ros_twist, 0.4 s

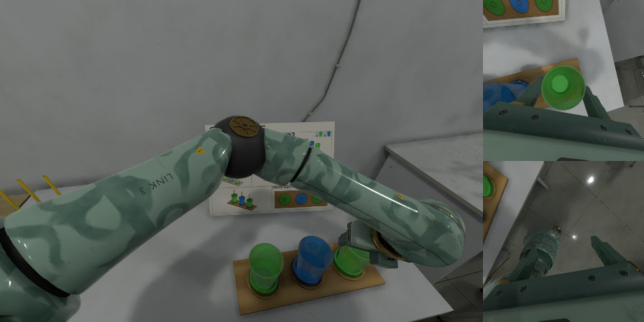R 324 -336 235, 0 -1 -100, -4 -100 1, 102. L 524 -103 107, 40 7 -91, 17 -99 0, 73. Base. Head 27 37. Camera 182 39 540, 71 36 -60, 46 -89 0

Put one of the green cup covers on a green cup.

right_twist: {linear: {x: 0.000, y: 0.000, z: 0.000}, angular: {x: 0.00, y: 0.00, z: 0.00}}
right_gripper: {position: 0.102}
left_twist: {linear: {x: 0.001, y: 0.001, z: 0.001}, angular: {x: 0.00, y: 0.00, z: 0.00}}
left_gripper: {position: 0.090}
cmd_vel: {linear: {x: 0.000, y: 0.000}, angular: {z: 0.000}}
head: {pan: 0.00, tilt: 0.00}
